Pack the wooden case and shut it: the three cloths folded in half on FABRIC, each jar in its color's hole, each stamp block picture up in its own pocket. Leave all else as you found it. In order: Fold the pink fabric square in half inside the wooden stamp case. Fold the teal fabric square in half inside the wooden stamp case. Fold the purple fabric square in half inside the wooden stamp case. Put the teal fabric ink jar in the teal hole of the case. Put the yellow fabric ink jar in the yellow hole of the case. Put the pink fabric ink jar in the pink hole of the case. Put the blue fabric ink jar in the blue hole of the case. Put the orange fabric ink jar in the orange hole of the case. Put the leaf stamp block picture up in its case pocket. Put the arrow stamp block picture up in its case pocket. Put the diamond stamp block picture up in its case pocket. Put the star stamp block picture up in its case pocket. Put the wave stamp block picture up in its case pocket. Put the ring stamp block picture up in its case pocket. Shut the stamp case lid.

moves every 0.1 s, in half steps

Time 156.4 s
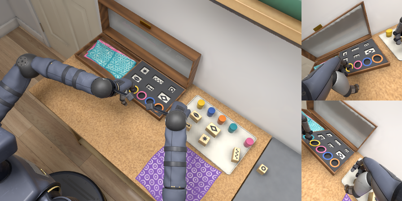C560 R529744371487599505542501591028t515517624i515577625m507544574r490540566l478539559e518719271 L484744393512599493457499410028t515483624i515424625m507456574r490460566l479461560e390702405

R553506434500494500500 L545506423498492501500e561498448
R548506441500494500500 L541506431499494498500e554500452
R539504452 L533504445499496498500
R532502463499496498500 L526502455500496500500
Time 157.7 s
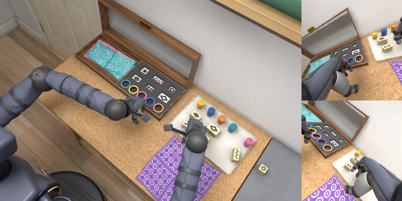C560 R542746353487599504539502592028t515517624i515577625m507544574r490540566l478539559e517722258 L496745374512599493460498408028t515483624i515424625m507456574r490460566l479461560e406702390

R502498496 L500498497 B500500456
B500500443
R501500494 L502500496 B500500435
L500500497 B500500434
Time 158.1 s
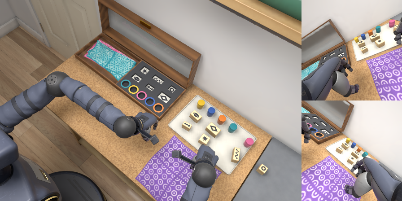C560 R549745328487599506552502586028t515517624i515577625m507544574r490540566l478539559e509722237 L506745356511599491448498415028t515483624i515424625m507456574r490460566l479461560e421702385

B500500439
B500500451
B500500467
L499500506 B500500485
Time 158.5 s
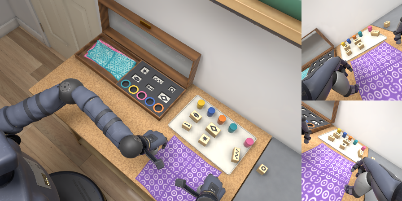C560 R552746301488599508564501577028t515517624i515577625m507544574r490540566l478539559e499722218 L514745335509599490435498424028t515483624i515424625m507456574r490460566l479461560e434702377

R500498507 L498500507
hold
hold
R499500498
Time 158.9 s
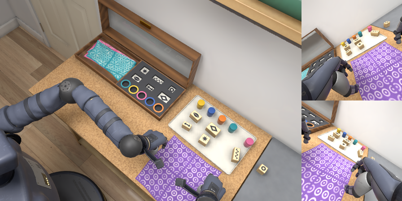C560 R553745302488599508564502577028t515517624i515577625m507544574r490540566l478539559e499722218 L514745336509599490435498424028t515483624i515424625m507456574r490460566l479461560e434702377

hold
hold
R500506500 L500506500
R500514500 L500514500
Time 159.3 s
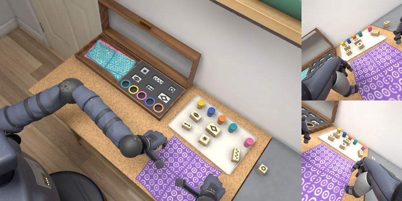C560 R552746302488599508564502577028t515517624i515577625m507544574r490540566l478539559e499722218 L514746336509599490435498424028t515483624i515424625m507456574r490460566l479461560e434702378

R500524500 L501524502
R500532500 L502532503500498500500
R500538500500498500500 L502538503
R500540500 L501542502
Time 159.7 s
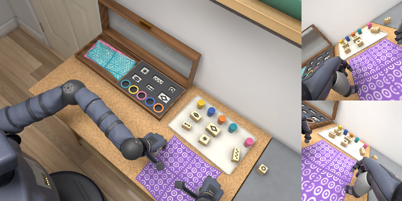C560 R553753302488599508564502577028t515517624i515577625m507544574r490540566l478539559e498724217 L514753336509599490436498423028t515483624i515424625m507456574r490460566l479461560e435706378

R500538500 L500540500
R500534500502500499500 L498534501
R498530501 L498530501
R497526500 L500524500
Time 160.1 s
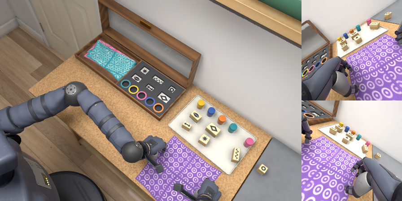C560 R553760302489599508564501577028t515517624i515577625m507544574r490540566l478539559e497726215 L514760336509599490436498423028t515483624i515424625m507456574r490460566l479461560e436710379

R500520500 L500520500e504522502
R500516500 L500516500e506524501
L498510501e502516503
hold
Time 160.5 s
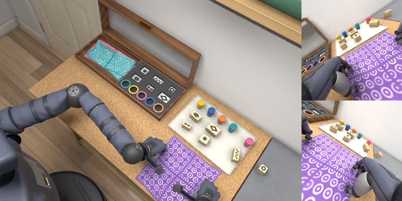C560 R553763302489599508564501577028t515517624i515577625m507544574r490540566l478539559e497727215 L514763336509599490436498423028t515483624i515424625m507456574r490460566l479461560e436714380

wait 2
R500500500
R500502500 L500502500
R500504500 L500504500
R498506501 L502506499
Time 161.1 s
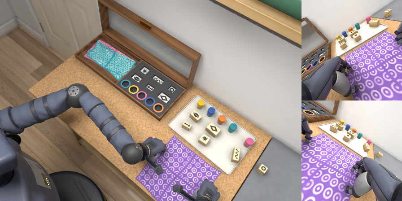C560 R553764302489599508564501577028t515517624i515577625m507544574r490540566l478539559e497727215 L514764336509599490436498423028t515483624i515424625m507456574r490460566l479461560e436714380

R498506501 L502508499
R498506501
L499510498500500500500
R500508500 L502508499
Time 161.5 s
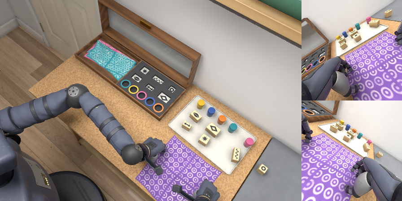C560 R552764302489599508564500577028t515517624i515577625m507544574r490540566l478539559e497727215 L514764336510599490436499423028t515483624i515424625m507456574r490460566l479461560e436714380

Ri500499501
R500506500
hold
Li501499500
hold
Ri500499500
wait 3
R500508500497500502500 L500506500498500501500i500498501
hold
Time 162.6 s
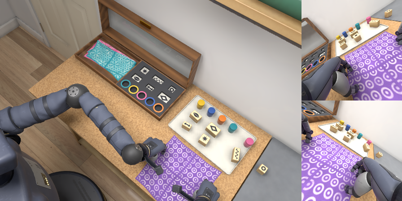C560 R552764302489599509564500577028t515517624i515577626m507544574r490540566l478539559e497727215 L514764336510599490436499423028t515483624i515424625m507456574r490460566l479461560e436714380

L502508499
Ri501499499
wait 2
R500506500 Li500498500
Rt500504500i500497500 Lt500496500i500504500
